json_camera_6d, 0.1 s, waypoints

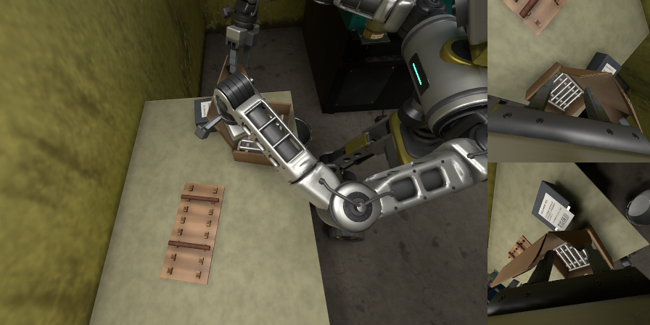R -15 -321 741, -13 69 71, 56 -54 63, 59. L -36 -92 621, -9 18 98, -43 -89 13, 58. Base. Camera 723, -7 -47 -88
{"right": {"position": [-0.015, -0.321, 0.741], "rotation": [-0.821, -0.478, 0.313, 0.555, -0.539, 0.634], "gripper": 0.059}, "left": {"position": [-0.036, -0.092, 0.621], "rotation": [-0.897, 0.413, -0.160, -0.433, -0.892, 0.126], "gripper": 0.058}, "base": [0.000, 0.000, 0.000]}

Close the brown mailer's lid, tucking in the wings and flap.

{"right": {"position": [-0.017, -0.320, 0.741], "rotation": [-0.822, -0.478, 0.310, 0.553, -0.537, 0.637], "gripper": 0.059}, "left": {"position": [-0.036, -0.091, 0.620], "rotation": [-0.899, 0.406, -0.163, -0.427, -0.895, 0.128], "gripper": 0.058}, "base": [0.000, 0.000, 0.000]}
